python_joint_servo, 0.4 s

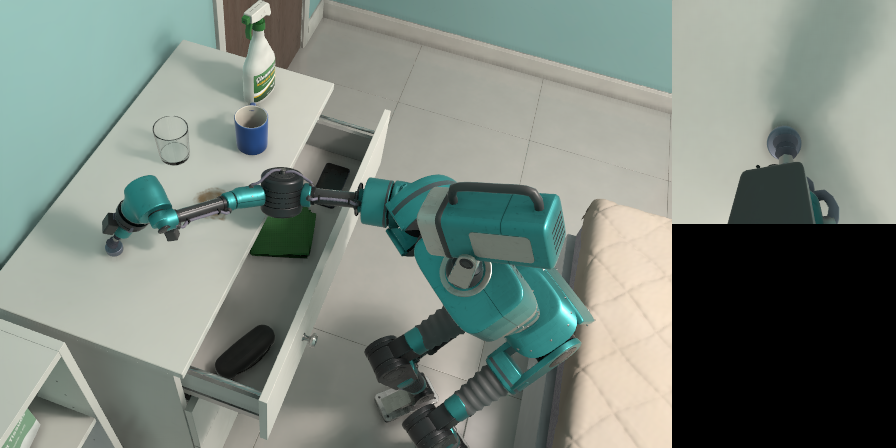R joints 118 40 -58 58 53 -81 24, 699 -425 225, 48 -18 -86, -24 -97 7, 40. Torso joints 229. Camera 709 462 1405, -32 -51 -80, -89 44 8
arm.servo_j([2.052, 0.699, -1.019, 1.005, 0.923, -1.407, 0.423])
arm.gripper.move(0.040)
torso.move(0.229)

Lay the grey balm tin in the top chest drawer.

arm.servo_j([1.964, 0.890, -0.984, 1.351, 0.989, -1.551, 0.539])
